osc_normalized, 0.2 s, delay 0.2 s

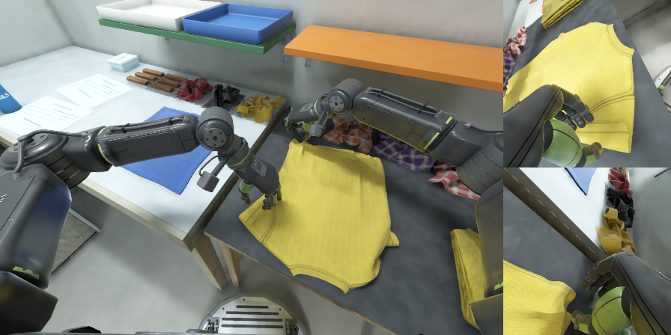R 631 -153 45, 23 -17 -96, 59 81 0, 34, tips 15 23 124, 21 71 125, 4 72 125, -13 72 122, -27 74 109. L 358 -7 46, 1 10 -99, 18 98 10, 30, tips 15 -24 124, 21 -69 125, 4 -69 125, -13 -70 122, -28 -72 110. Base. Camera 102 1 473, 66 1 -75, 2 -100 0

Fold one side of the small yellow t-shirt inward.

[0.000, -0.005, -0.003, -0.001, 0.006, -0.014, 0.29, 0.000, 0.000, 0.000, 0.000, 0.000, 0.000, 0.000, 0.000, 0.000, 0.000, 0.000, 0.000, 0.000, 0.000, 0.000, -0.001, -0.002, 0.000, 0.000, 0.000, 0.000, 0.37, 0.000, 0.000, 0.000, 0.000, 0.000, 0.000, 0.000, 0.000, 0.000, 0.000, 0.000, 0.000, 0.000, 0.000, 0.000, 0.000, 0.000, 0.000]
